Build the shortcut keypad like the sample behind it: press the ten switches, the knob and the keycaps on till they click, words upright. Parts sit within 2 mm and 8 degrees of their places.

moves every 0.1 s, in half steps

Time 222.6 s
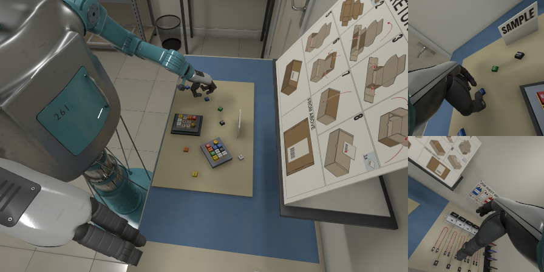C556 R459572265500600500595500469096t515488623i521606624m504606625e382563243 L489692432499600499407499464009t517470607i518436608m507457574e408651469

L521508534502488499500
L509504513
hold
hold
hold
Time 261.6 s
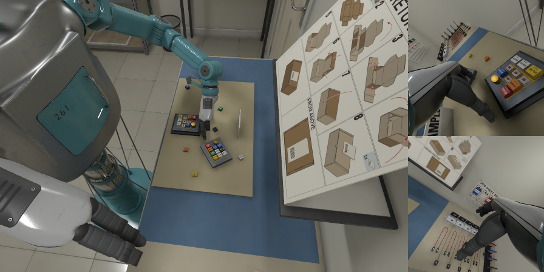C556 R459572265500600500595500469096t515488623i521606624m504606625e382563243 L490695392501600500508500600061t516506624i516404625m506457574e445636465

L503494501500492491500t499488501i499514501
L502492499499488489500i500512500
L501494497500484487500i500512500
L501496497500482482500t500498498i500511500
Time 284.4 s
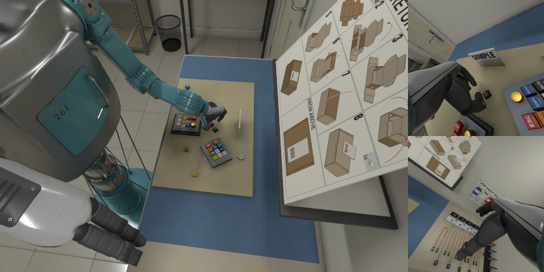C556 R459572265500600500595500469096t515488623i521606624m504606625e382563243 L499693393500600500427500432010t517471607i518435608m506456574e428661425

L501532497500502500500e496502506
L501540497
L502536499
L499528498
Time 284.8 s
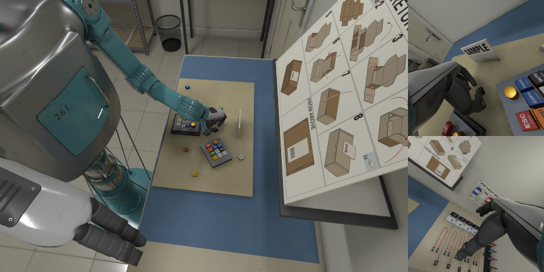C556 R459572265500600500595500469096t515488623i521606624m504606625e382563243 L499701393500600500426500433010t517471607i518435608m506456574e427661426

L498520501
L500512500
L500506500
hold
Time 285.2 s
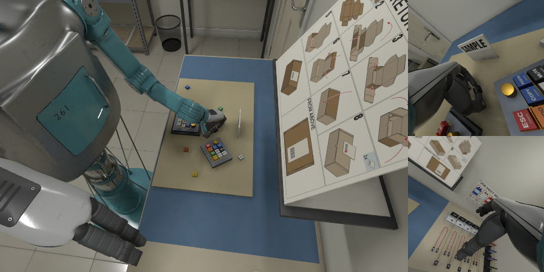C556 R459572265500600500595500469096t515488623i521606624m504606625e382563243 L499703393500600500426500433010t517471607i518435608m506456574e427661425

hold
Lt500495500i500505500
hold
Li500506500
Lt500499500
Lt501501498i501503498m500500499
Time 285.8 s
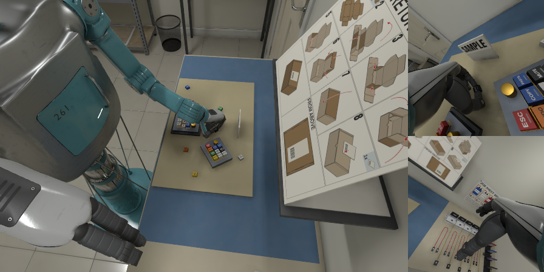C556 R459572265500600500595500469096t515488623i521606624m504606625e382563243 L499703393500600500426500433005t517467607i518439609m506456574e427661425

Lt501499498m500500497
Lt501498498i501504498
Lt500496499m500500497
Lt499497499m500500497
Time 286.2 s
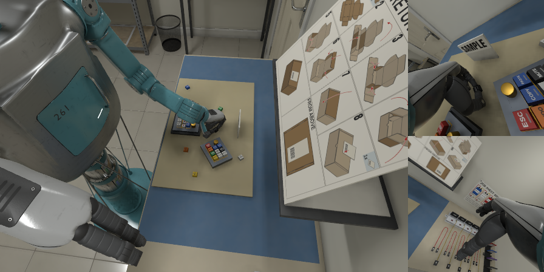C556 R459572265500600500595500469096t515488623i521606624m504606625e382563243 L499703393500600500426500433005t518468606i518440608m506456571e427661425

Lm500500497
Lm500500497
L500498500
L500494500
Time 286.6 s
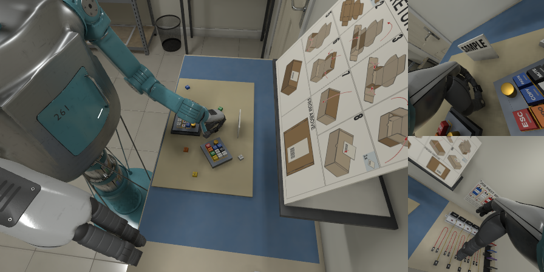C556 R459572265500600500595500469096t515488623i521606624m504606625e382563243 L499703393500600500426500433005t518468607i518440609m506456567e427661425

L498486501500508500500
L492478502500520500500
L481474503500540500500
L472470503500564500500
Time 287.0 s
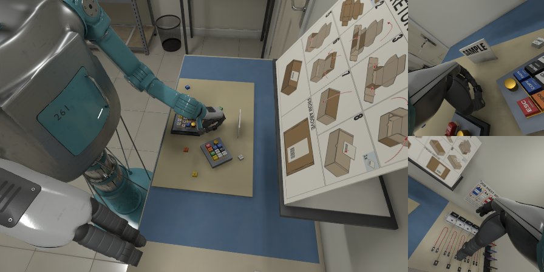C556 R459572265500600500595500469096t515488623i521606624m504606625e382563243 L497699393500600500417500444005t517468607i518440609m506456567e425662431

L464472504500580500500e483486605
L462476503500586500500e488474615
L462480503498588501500
L461482502498590501500
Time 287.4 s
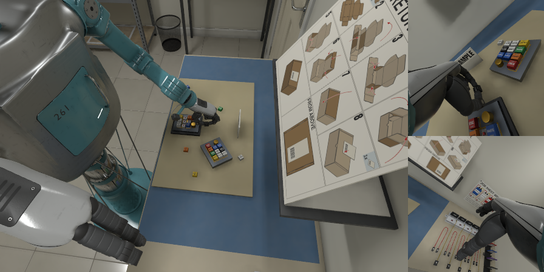C556 R459572265500600500595500469096t515488623i521606624m504606625e382563243 L490693394500600500400500502005t517468607i518440609m506456567e422657453

L461484502498590501500
L461486502498590501500
L461490502499590503500
L461492502499590503500
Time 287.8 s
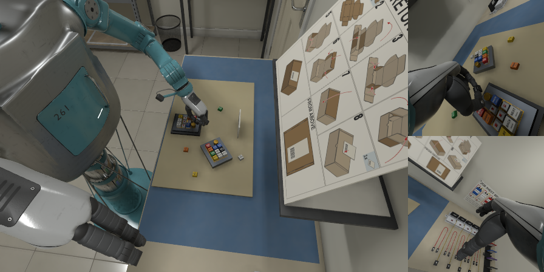C556 R459572265500600500595500469096t515488623i521606624m504606625e382563243 L481691394500600501422500562005t517468607i518440609m506456567e426644472

L461494502498590501500
L459496503498590501500
L462500503498586501500
L465506502498578501500
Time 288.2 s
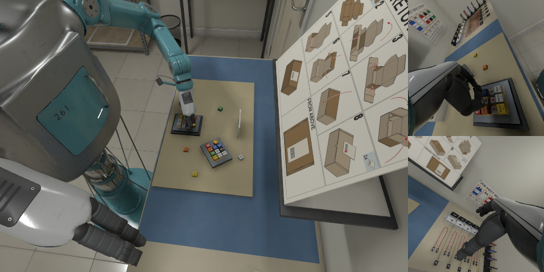C556 R459572265500600500595500469096t515488623i521606624m504606625e382563243 L472690394500600501475500597005t517468607i518440609m506456567e433631479

L473514500499564503500
L482520500499544503500
L489518501498524501500
L496510500500510500500
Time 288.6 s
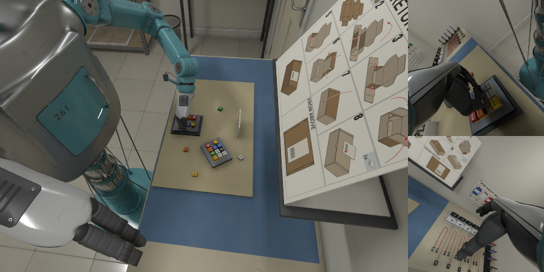C556 R459572265500600500595500469096t515488623i521606624m504606625e382563243 L468693394500600499509501600005t517468607i518440609m506456567e436631477

hold
hold
hold
L501502502500494500500
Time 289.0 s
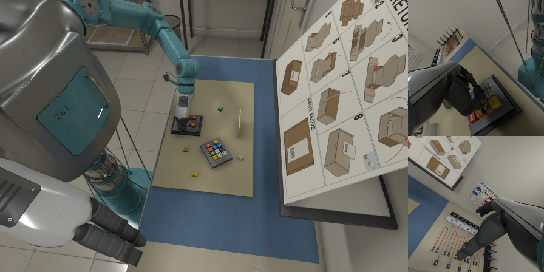C556 R459572265500600500595500469096t515488623i521606624m504606625e382563243 L468694394500600500510500599005t517468607i518440609m506456567e436631477

L503506501500490500500
L503510501500492500500
L500512500
hold
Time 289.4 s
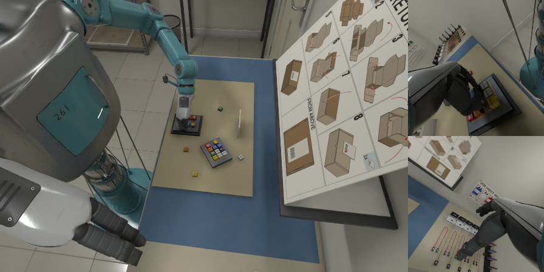C556 R459572265500600500595500469096t515488623i521606624m504606625e382563243 L468695395500600500505500600005t517468607i518440609m506456567e435631477

hold
hold
L500502500t500499500i500502499
Lt499500500i500501500
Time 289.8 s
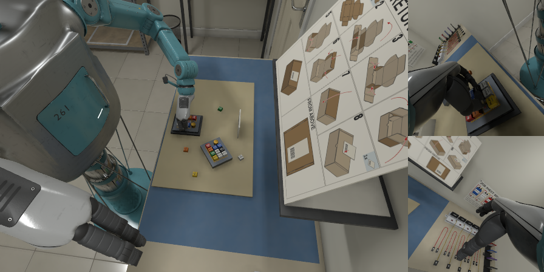C556 R459572265500600500595500469096t515488623i521606624m504606625e382563243 L468696395500600500505500600005t517468607i518440609m506456567e435632477

L500502500t500501500i500499500
Lt500502500i500498500
hold
L500496500
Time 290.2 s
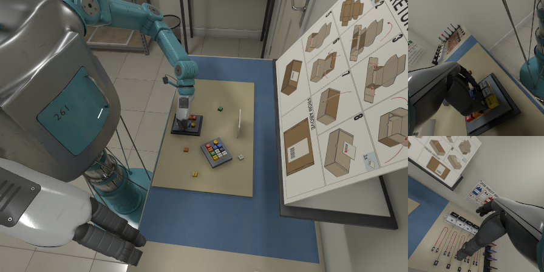C556 R459572265500600500595500469096t515488623i521606624m504606625e382563243 L468696395500600500505500600007t517470607i518438609m506456567e435632477

L500486500t501499500m500500503
L500480500m500500505
L500486500i500500499m500500505
L501494502m500500504
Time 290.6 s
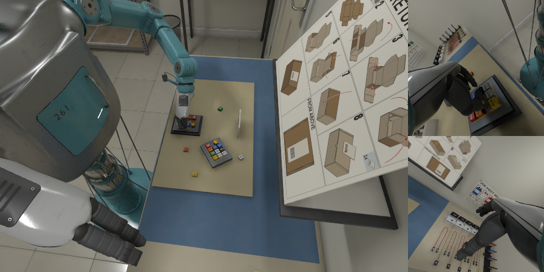C556 R459572265500600500595500469096t515488623i521606624m504606625e382563243 L468693395500600500505500600006t518469607i518438608m506456572e435630478

hold
hold
L499500498t500497500i500503500m500500501
L500502496t499495500i500505500
hold
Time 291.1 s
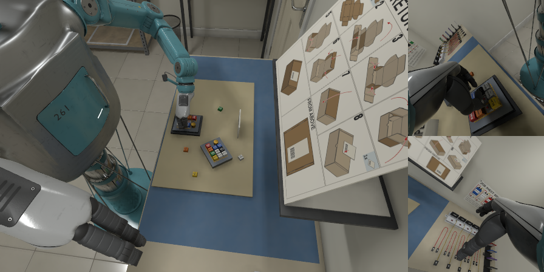C556 R459572265500600500595500469096t515488623i521606624m504606625e382563243 L468693394500600500505500600003t518466607i518440608m506457574e435631478

L500504500t500497500
hold
L500504500t501499498i501504498m500500499
L500504500t500501500i500501500m499500500
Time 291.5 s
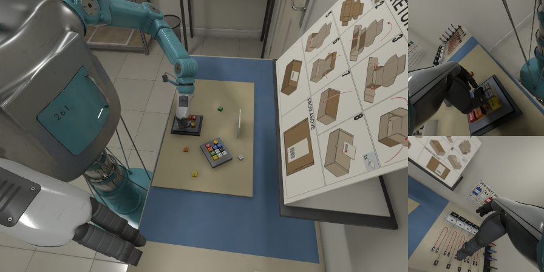C556 R459572265500600500595500469096t515488623i521606624m504606625e382563243 L468694394500600500505500600000t518463606i519443607m506457574e435631477

L500504500t500500499i500503499
L500504500t501494497i501506497m500500498
L500504500t500499500i500499500m500500501
L500510500
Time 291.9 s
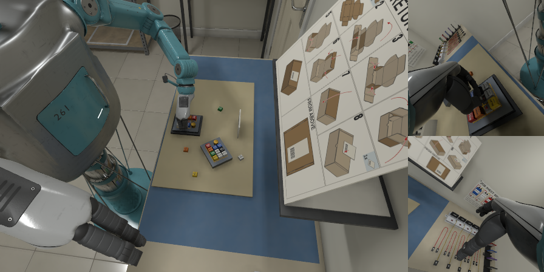C556 R459572265500600500595500469096t515488623i521606624m504606625e382563243 L468695394500600500505500600000t518460605i519447606m506457573e435631477

L500514500i499496502
L498518501
L498522501t499502502i499497502
L498522501i499497503
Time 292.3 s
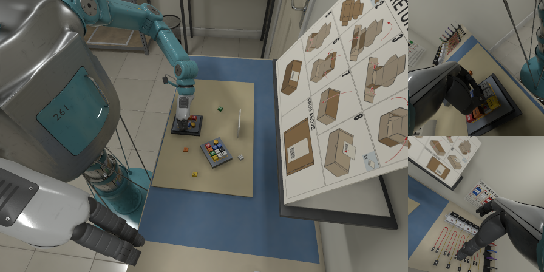C556 R459572265500600500595500469096t515488623i521606624m504606625e382563243 L468696394500600499505501600000t518462604i519445605m506457575e435632477

Lt499503503i499497503
Lt500499501i500500501m500500499
Lt500496500i500502500m500500497
L498516501t500495499i500503500m500500498
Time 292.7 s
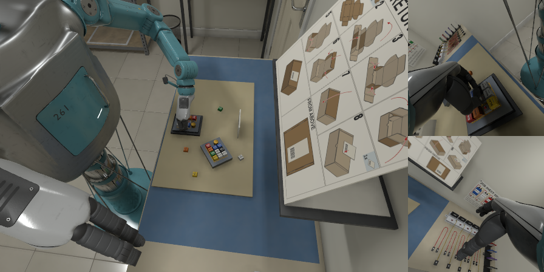C556 R459572265500600500595500469096t515488623i521606624m504606625e382563243 L468696394500600499505501600000t518460603i519446604m506457573e435632477

L499504503t500499501i500500501
L500490504502498499500t500507504i499493503m500500501
L513478513502488499500t500511504i498489503m500500502
L531470522500474500500t500510503
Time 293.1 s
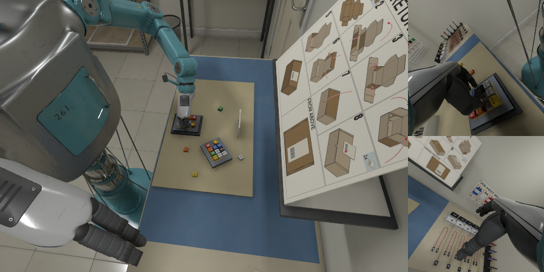C556 R459572265500600500595500469096t515488623i521606624m504606625e382563243 L470693396500600501499499600004t518467607i518438607m506457574e435630478

L563476542500450500500t500506501
L589486558500430500500t500502499
L603494569500418500500t500501499
L603500572499416498500
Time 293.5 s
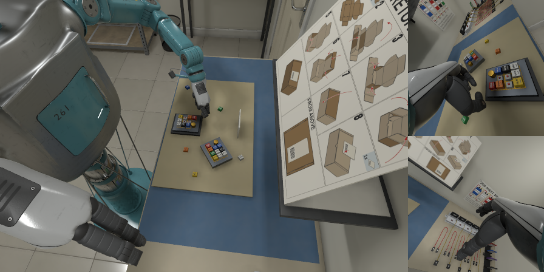C556 R459572265500600500595500469096t515488623i521606624m504606625e382563243 L488690408499600500450499587009t518471606i518436608m506457574e433626482

L596506568499420498500
L585510558499430498500
L564512544502448499500
L541512529502464499500
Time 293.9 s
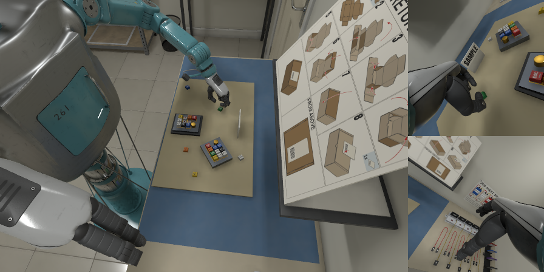C556 R459572265500600500595500469096t515488623i521606624m504606625e382563243 L504692419499600500418499557009t518471606i518436608m506457574e432628481

L521508514
L506504504502494499500
L503500501
hold
